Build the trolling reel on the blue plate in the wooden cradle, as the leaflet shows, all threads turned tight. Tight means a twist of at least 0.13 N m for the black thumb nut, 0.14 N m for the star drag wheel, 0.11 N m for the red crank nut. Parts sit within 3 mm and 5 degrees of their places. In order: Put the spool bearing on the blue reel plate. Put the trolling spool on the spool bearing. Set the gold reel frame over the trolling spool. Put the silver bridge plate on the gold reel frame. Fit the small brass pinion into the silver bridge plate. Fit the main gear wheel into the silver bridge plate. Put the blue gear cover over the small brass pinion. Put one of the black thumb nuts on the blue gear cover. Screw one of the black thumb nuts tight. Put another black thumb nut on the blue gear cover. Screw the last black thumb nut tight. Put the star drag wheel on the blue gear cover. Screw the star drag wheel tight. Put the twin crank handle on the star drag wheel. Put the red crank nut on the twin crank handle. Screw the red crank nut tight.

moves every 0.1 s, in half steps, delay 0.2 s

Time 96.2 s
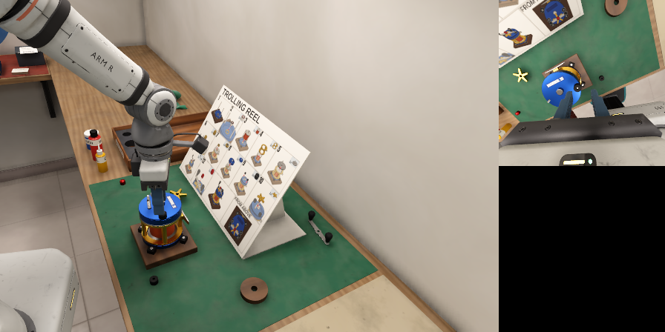C533 R461620389500600500517500402034e416501334

R496526457500424500500
R498534467500422500500
R498538474498420499500
R497540480498420499500
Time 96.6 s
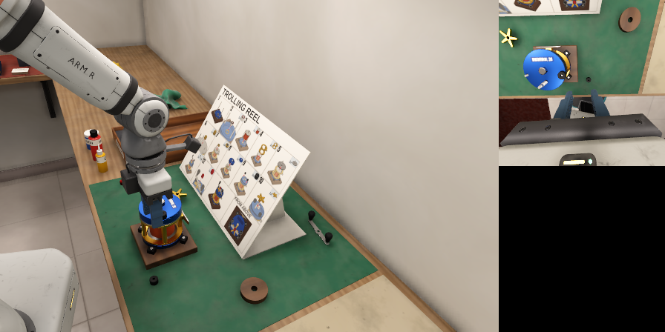C533 R460622378500600501567501426034e413500328

R497544485500420500500
R498548487500422500500
R499554490500422500500
R499562493500422500500
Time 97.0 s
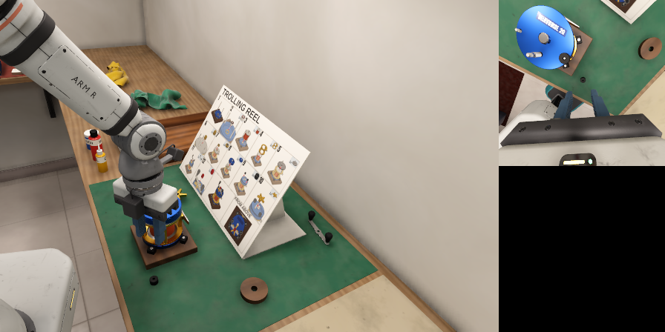C533 R459629374500600500594500466034e416500331

R499568493500432500500
R500570496500446500500
R499558497501464498500
R498542499500482500500
